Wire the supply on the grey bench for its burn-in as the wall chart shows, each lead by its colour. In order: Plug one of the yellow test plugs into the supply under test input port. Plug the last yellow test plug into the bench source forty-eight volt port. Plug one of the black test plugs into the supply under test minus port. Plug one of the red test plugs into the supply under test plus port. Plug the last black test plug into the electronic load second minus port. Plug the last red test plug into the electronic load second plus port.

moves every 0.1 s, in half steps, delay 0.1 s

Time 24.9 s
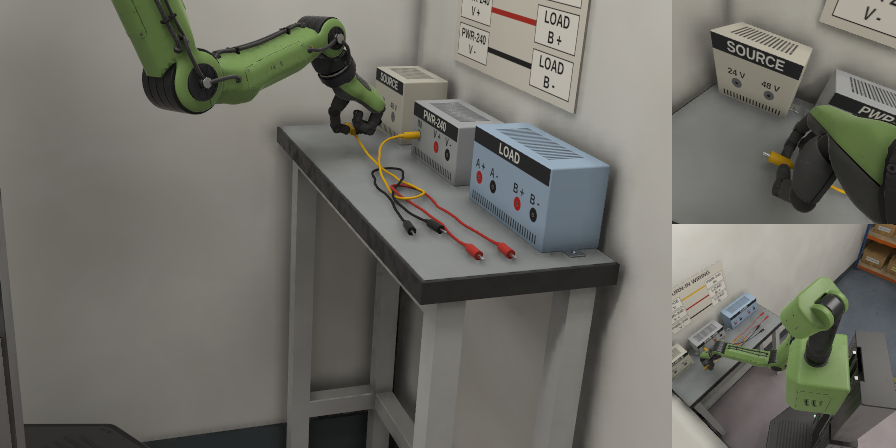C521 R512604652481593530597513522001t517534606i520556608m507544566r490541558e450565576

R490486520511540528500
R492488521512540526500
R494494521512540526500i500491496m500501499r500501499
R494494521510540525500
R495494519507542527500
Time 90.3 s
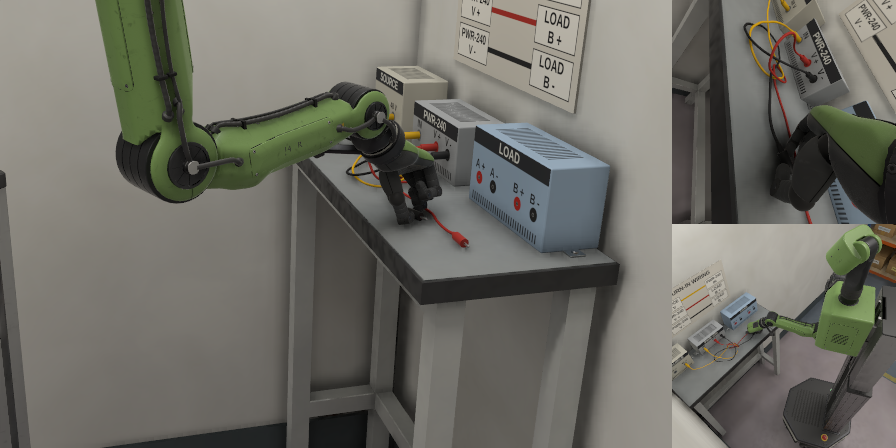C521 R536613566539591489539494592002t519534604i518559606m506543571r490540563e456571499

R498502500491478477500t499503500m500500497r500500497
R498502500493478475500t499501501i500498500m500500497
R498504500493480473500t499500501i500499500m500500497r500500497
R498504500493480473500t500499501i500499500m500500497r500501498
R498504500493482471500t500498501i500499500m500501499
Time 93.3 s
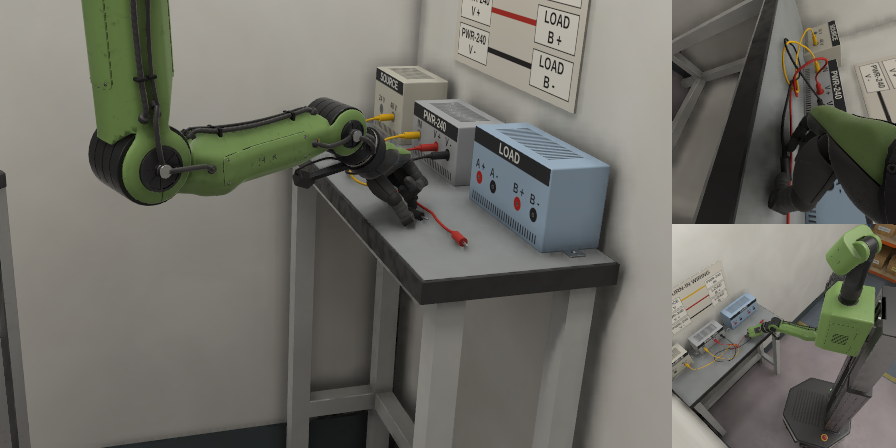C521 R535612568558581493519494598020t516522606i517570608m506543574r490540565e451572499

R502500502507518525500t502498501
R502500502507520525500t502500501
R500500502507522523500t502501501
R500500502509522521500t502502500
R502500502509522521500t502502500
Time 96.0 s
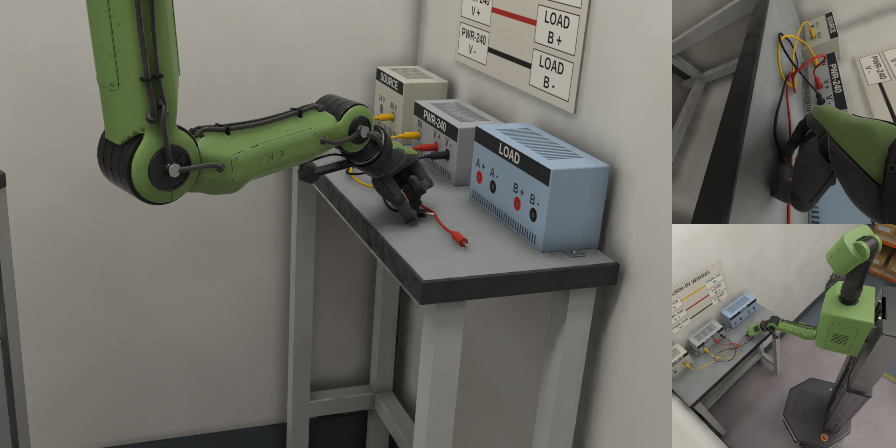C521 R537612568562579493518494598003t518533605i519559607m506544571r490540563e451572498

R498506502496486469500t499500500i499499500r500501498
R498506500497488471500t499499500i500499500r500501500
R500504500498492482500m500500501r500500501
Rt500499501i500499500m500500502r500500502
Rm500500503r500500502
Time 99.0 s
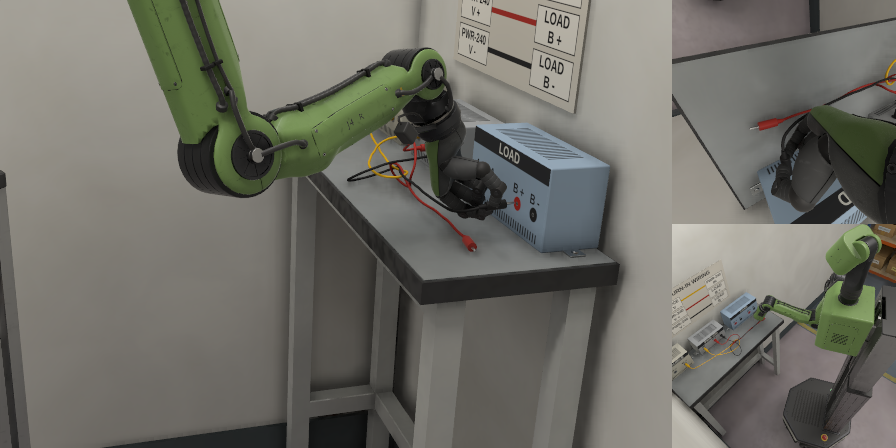C521 R561599541584549476474574562002t518534607i518558607m506544563r490543556e476567492

hold
hold
R498500500
hold
hold
hold
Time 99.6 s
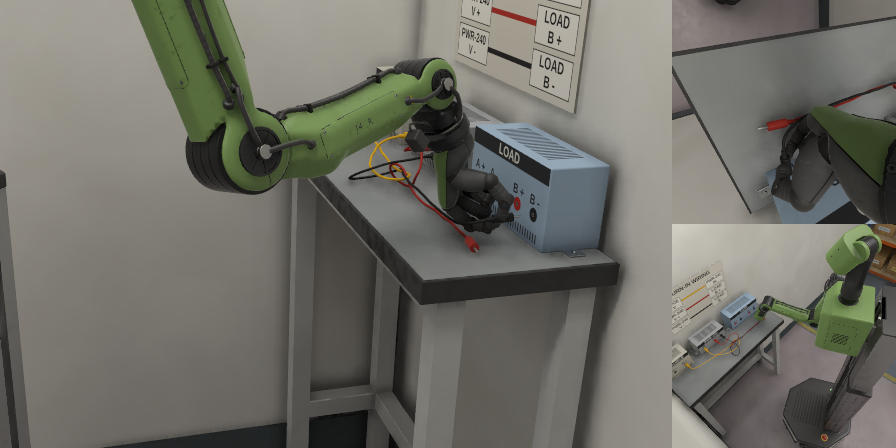C521 R563602539584549475473576559002t518534607i518558607m506544563r490543556e478567493

hold
R507500505496496502500
R515498508491492505500
R517498510491492505500
R513500508494496503500
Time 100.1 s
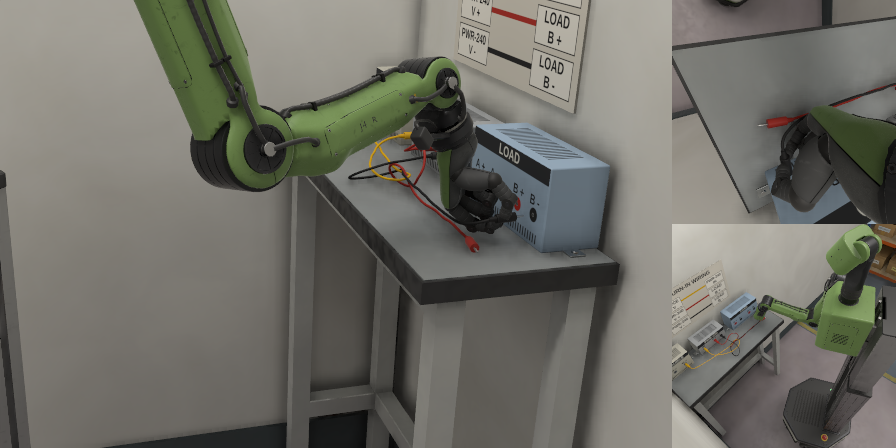C521 R565602540583550476470577556002t518534607i518558607m506544563r490543556e479566495

R512498503
R510498503
R510498503
R510500503
R506500503
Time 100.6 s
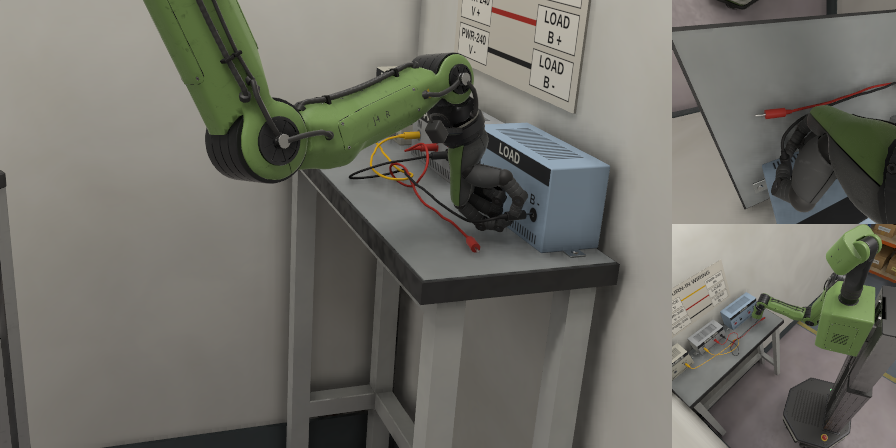C521 R568602541583550476468578553002t518534607i518558607m506544563r490543556e482565498

hold
hold
hold
Rt501514493i502488494r500500501
Rt502520488i504482489
R506500503502500498500t502521487i504481488
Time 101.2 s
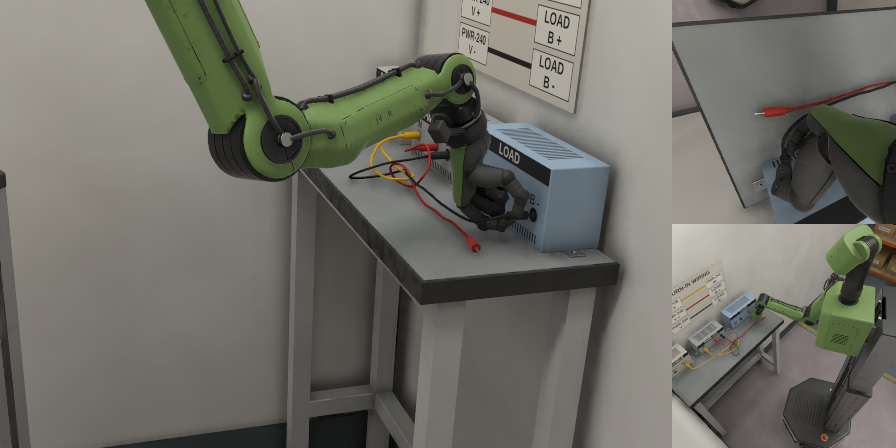C521 R568602542583550476468578553002t518534607i518558607m506544563r490543556e483565498

R509500505502502498500t502522486m500501500
R511498505r500500499
R513498506
R512500503i504480487
R511498505
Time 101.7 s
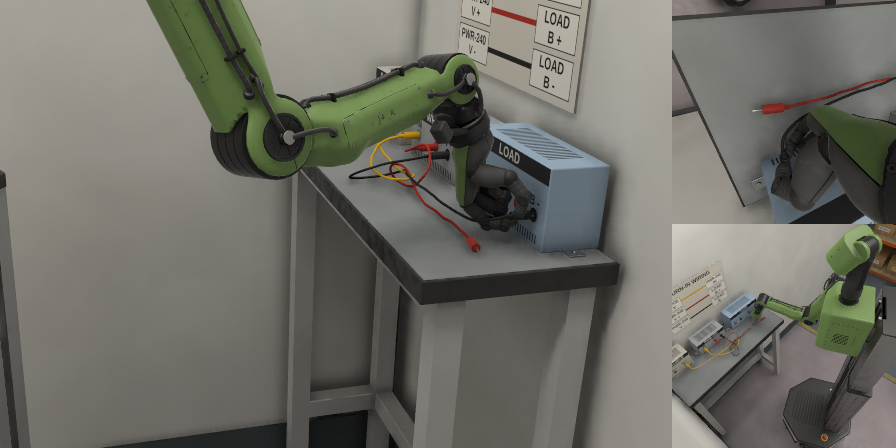C521 R569602542583550475469578554002t519535607i519558607m506545563r490543556e484564499

R513498506
R515498506
R517498506
R517498506
R519498506
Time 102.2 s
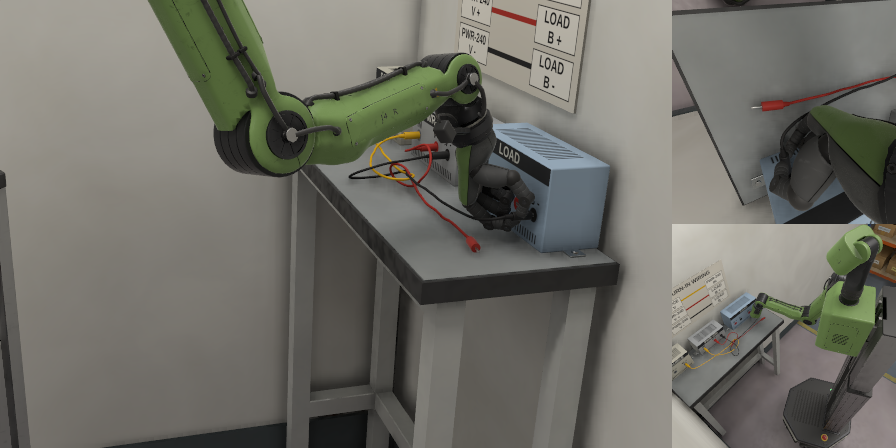C521 R570602543583550475469578554001t521535606i519558608m506545563r490543556e485564499

R519496506
hold
hold
hold
R506498503
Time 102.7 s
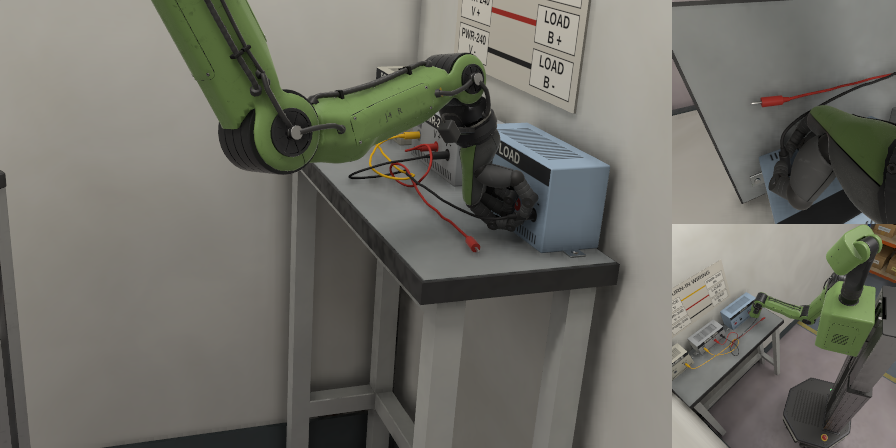C521 R572602543583550475469578554001t522536606i519558607m506545563r490543556e486563500

R502500500
R498500498
R494502497
R494502497t499519488i504481488m500500499
Rt499516490i504484490
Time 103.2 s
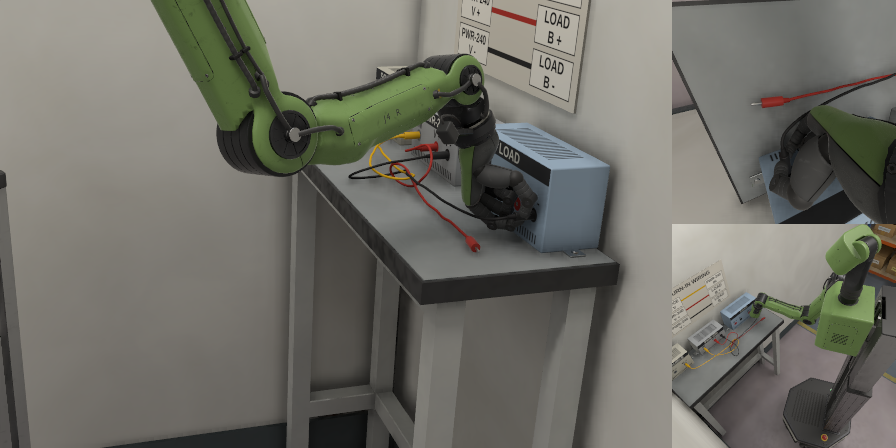C521 R571602543583550476469578554001t521536607i518558608m506545563r490543556e485564499

Rt499518488i504482488
Rt500520487i505480487
Rt500521486i505480486
Rt499515490i503486490m500499503r500499502
Rt498503497i501498497m500498507r500499505
Rt497493499i499507499m500500508r500498509
Rt497492501i499509500m500500509r500498508
Rt497491501i498509500r500499505
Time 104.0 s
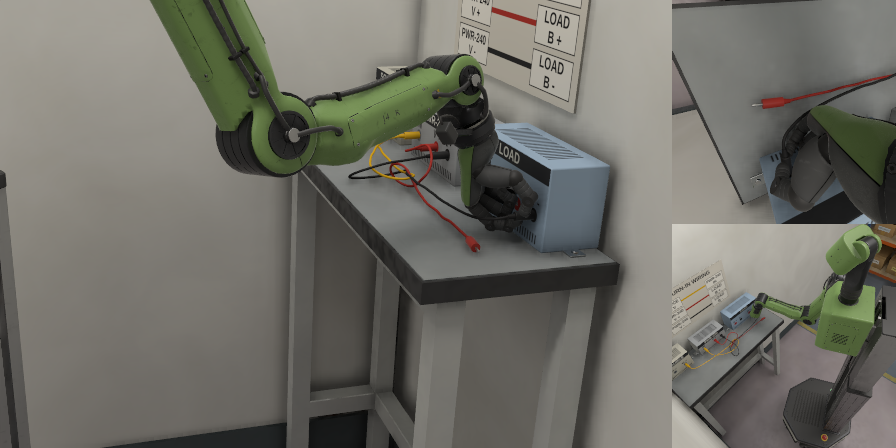C521 R571602543583550475469578554005t519533606i518561607m506544570r490541562e485564499

Rt499496501r500500502
Rt500499500i499503500r500500501
R498498502
R493482509504504500500
R488464515508510501500
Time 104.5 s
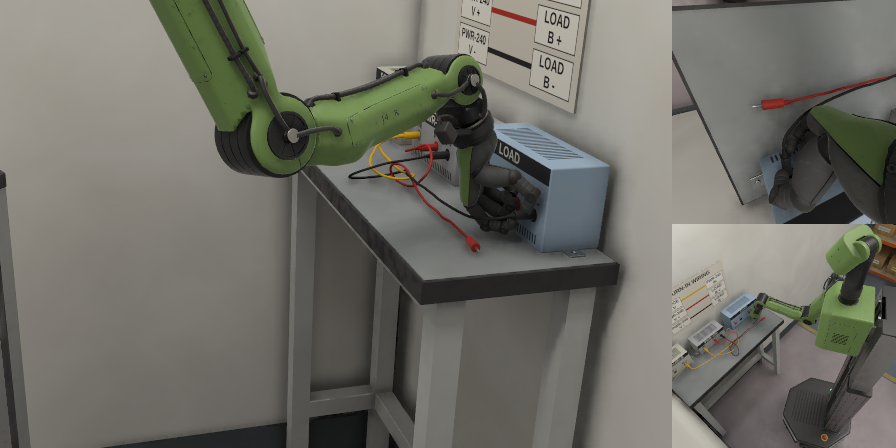C521 R571602543583550476469578555014t517527607i517569608m506544574r490540566e485564499

R483460508516522502500i500499500
R478468495520534502500t500501500i500498500
R478478485526542503500i500497500
R476484483528548503500
R476490483530550504500i500499500
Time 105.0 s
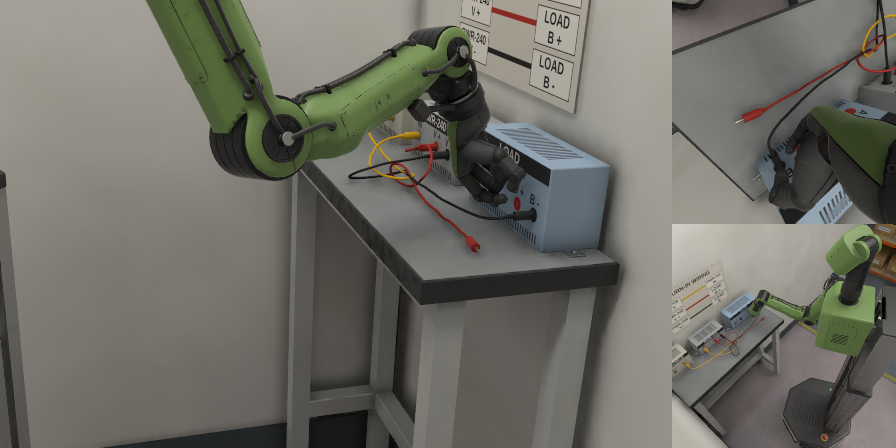C521 R565594542573557463486566574012t517528607i517567608m506544574r490540566e483565498

R478494483532550502500
R478498485532550502500
R478500485532550504500
R479500487534550504500
R479504491534548504500
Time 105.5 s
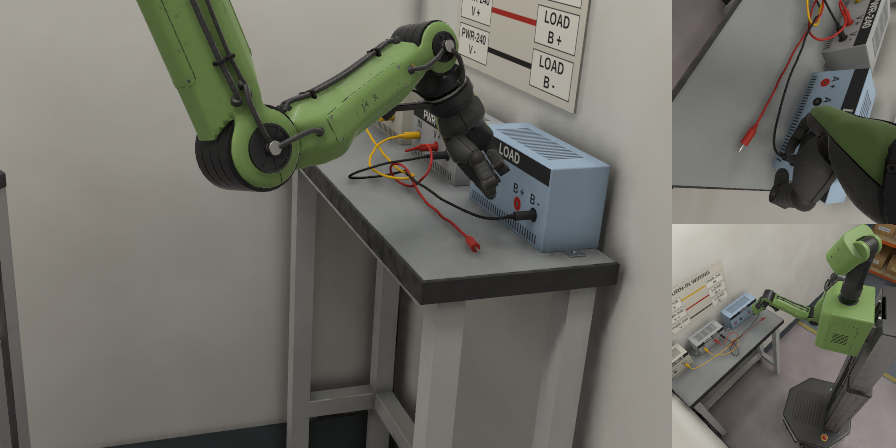C521 R558593538551572453523541588012t517528607i517566608m506544574r490540566e480566492

R481504494534548504500
R481504494536548504500
R483504494536548504500
R482508496536546504500
R482508498536546504500
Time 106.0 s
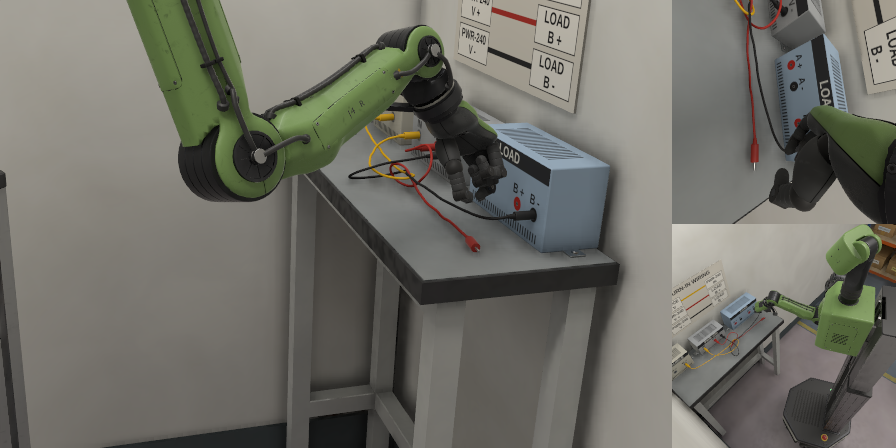C521 R551596536526590464563512577012t517528607i517566608m506544574r490540566e476567484

R484510498538546505500
R486512498537544507500
R488516501534540506500
R490524501530532506500
R490532499522522505500
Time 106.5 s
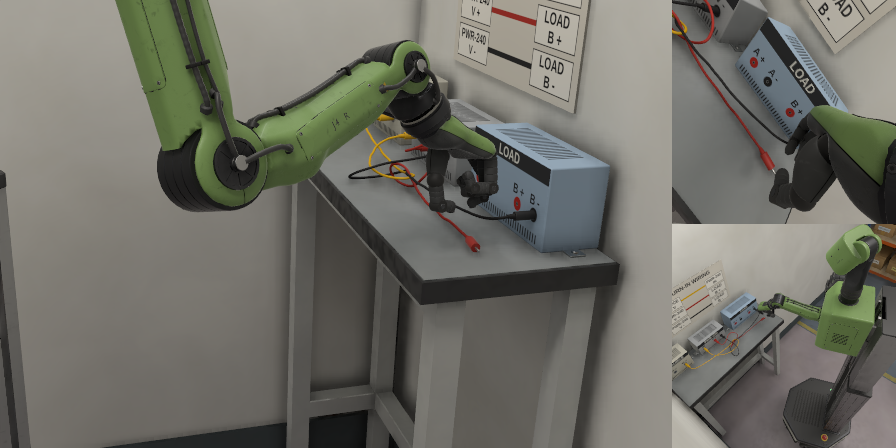C521 R547599537512598486586497552012t517528607i517566608m506544574r490540566e473567478

R494522497512512503500
hold
hold
R505510505t500497500i500502500
R511522507
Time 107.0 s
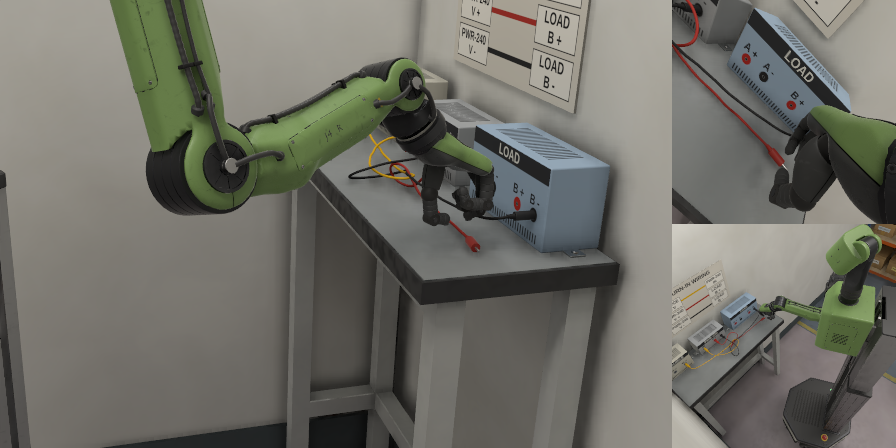C521 R546603537509599492589495544012t517528607i517566608m506544574r490540566e470567476

R517524508
R521520509502500498500
R521518509
R517520506
R510520503500498500500i500502500
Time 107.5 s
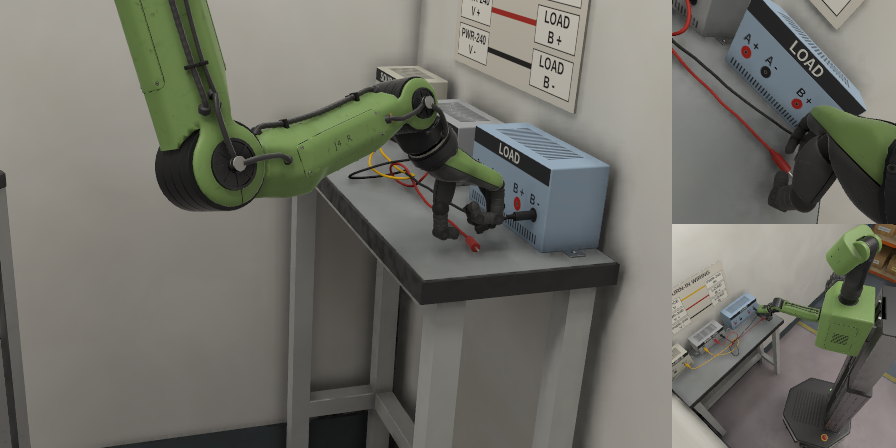C521 R551609539510599493589494545015t517525607i517567607m506544574r490540566e472568479

R504518502
R502512500i500502501
Ri499501501
Ri499501501
Rm500499500
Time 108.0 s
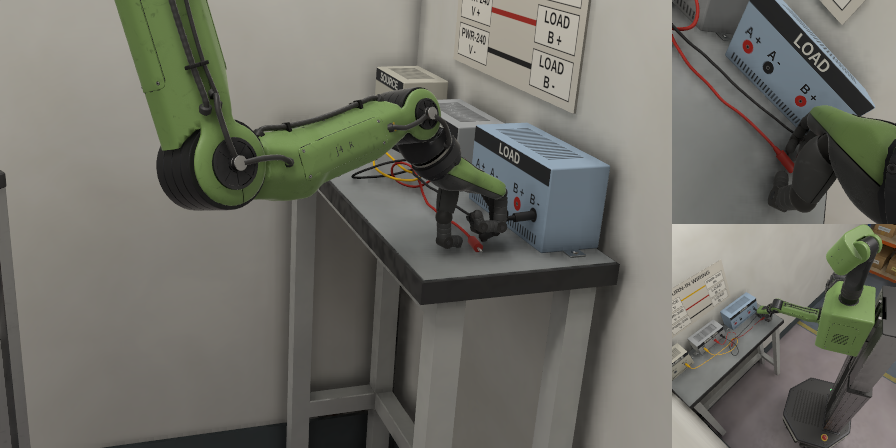C521 R552611539510599494589494545016t517525607i517569608m506544574r490540566e472568480

hold
R502504502t500505500i500495500
R504506502i501495500
R504506502496494500500i501495500m500501500
R502504502488484497500i500496500
R498504502483476492500t500501500
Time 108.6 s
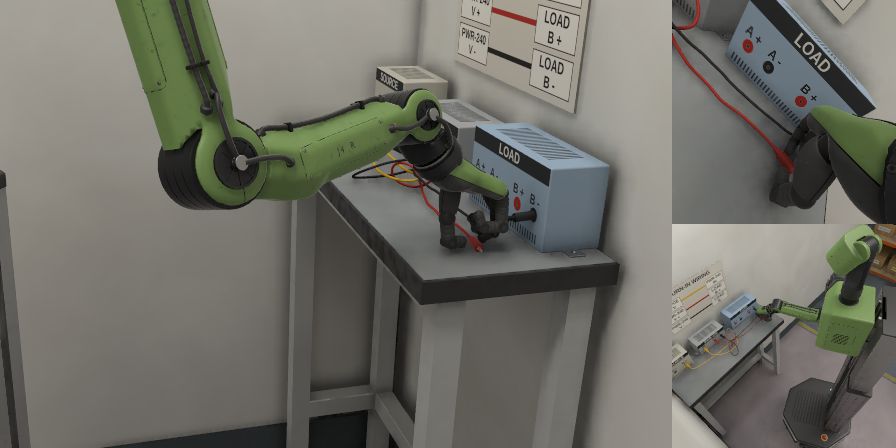C521 R553612539512599492587493548008t517530607i518564608m507543574r490540566e472568480

R498504504483472490500t500501500
R496504503483472490500t500499499i500498499
R496504503483472488500t501503498i501495498m499500499r500500498
R496502503483470488500t500501500i500500499m499500501r501500500
R496502503484472486500t500501500i500499500
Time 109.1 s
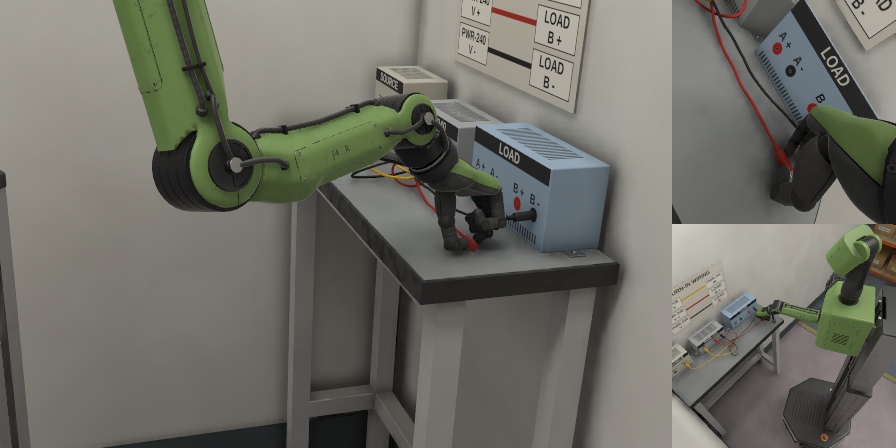C521 R553612539524596483574493567006t517531606i518560607m507543573r490540566e471568480

R496500503486472484500t500503499i500497499m500501499r500500499
R496502502486474484500m500500497r499500497
R494502499486474482500
R494502499488474480500i500498500m500500497r500500497
R494502499488474480500t500501500m500500497r500501498
